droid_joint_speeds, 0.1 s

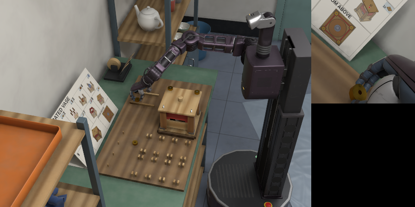R joints 97 14 -115 67 67 -60 81, 659 -55 75, 0 0 -100, 97 -26 0, 19, tips 12 24 104, 20 56 105, 5 55 105, -8 36 47, -18 35 43. Torso joints 615. Base. Camera 491 1536 1468, 3 -74 -67, -100 -1 -4

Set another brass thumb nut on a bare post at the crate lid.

[0.00, 0.00, 0.00, 0.00, 0.00, 0.00, 0.00, 0.95, 0.000, 0.000, 0.000, 0.000, 0.000, 0.000, 0.000, 0.000, 0.000, 0.000, 0.000, 0.000, 0.000, 0.000, 0.000, 0.000, 0.000, 0.000, 0.00]
